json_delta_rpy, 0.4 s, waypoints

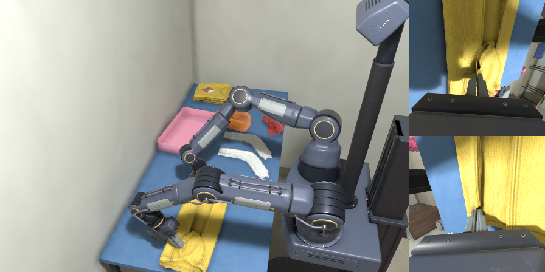R 453 -97 25, -56 0 -83, 83 0 -56, 3. L 529 206 31, -57 0 -82, -82 0 57, 3. Base. Camera 187 972 1159, 23 -76 -60, -96 -26 -3

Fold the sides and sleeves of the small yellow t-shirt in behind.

{"right": {"position": {"x": 0.0, "y": 0.0, "z": 2.0}, "rotation": {"roll": -0.2, "pitch": -0.5, "yaw": 0.0}, "grip": 0.23}, "left": {"position": {"x": 0.0, "y": 0.0, "z": 2.0}, "rotation": {"roll": 0.3, "pitch": -0.3, "yaw": 0.0}, "grip": 0.23}, "base": {"forward": 0.2, "left": -0.2, "turn_left": 0.0}}
